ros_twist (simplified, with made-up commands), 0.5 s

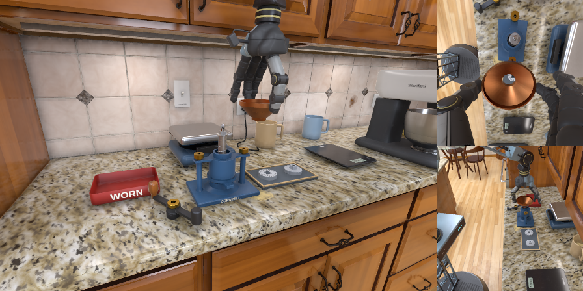R 578 353 1171, 2 2 -100, 98 22 3, 103, tips 0 -66 176, 30 95 177, 0 60 178, -30 95 176. Camera 24 552 1234, 94 -15 -31, -16 -99 2

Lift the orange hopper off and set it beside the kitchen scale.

twist: {linear: {x: 0.027, y: -0.203, z: -0.093}, angular: {x: -0.02, y: -0.01, z: 0.00}}
gripper: {position: 0.087}
thumb: {thumb_x: 0.000, thumb_y: 0.000, thumb_z: 0.000}
index: {index_x: 0.000, index_y: 0.000, index_z: 0.000}
middle: {middle_x: 0.000, middle_y: 0.000, middle_z: 0.000}
ring: {ring_x: 0.000, ring_y: 0.000, ring_z: 0.000}
